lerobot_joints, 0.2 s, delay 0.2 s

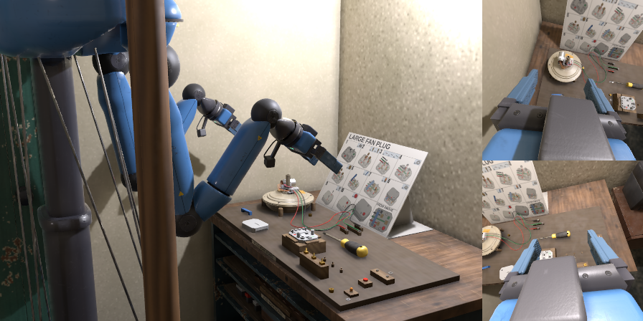R joints 7 2 142 6 -95 -4, 513 -250 305, 77 0 -64, 0 -100 0, 94. L joints 8 2 142 6 -95 -5, 512 250 304, 76 0 -65, 0 -100 0, 94. Torso joints 788. Base. Camera -274 -1413 638, 41 88 -23, 90 -43 -2
{"right_j1.pos": 7.5, "right_j2.pos": 2.1, "right_j3.pos": 142.4, "right_j4.pos": 5.7, "right_j5.pos": -94.5, "right_j6.pos": -4.3, "right_grip.pos": 100, "left_j1.pos": 7.6, "left_j2.pos": 2.3, "left_j3.pos": 142.3, "left_j4.pos": 5.9, "left_j5.pos": -95.1, "left_j6.pos": -4.6, "left_grip.pos": 100, "t1.pos": 787.7, "forward.pos": 0.0, "left.pos": 0.0, "turn_left.pos": 0.0}

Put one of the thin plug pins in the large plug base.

{"right_j1.pos": 7.8, "right_j2.pos": 1.9, "right_j3.pos": 142.6, "right_j4.pos": 6.0, "right_j5.pos": -94.6, "right_j6.pos": -4.4, "right_grip.pos": 100, "left_j1.pos": 7.2, "left_j2.pos": 1.9, "left_j3.pos": 142.8, "left_j4.pos": 5.5, "left_j5.pos": -94.8, "left_j6.pos": -4.4, "left_grip.pos": 100, "t1.pos": 787.7, "forward.pos": 53.9, "left.pos": 24.0, "turn_left.pos": -0.7}
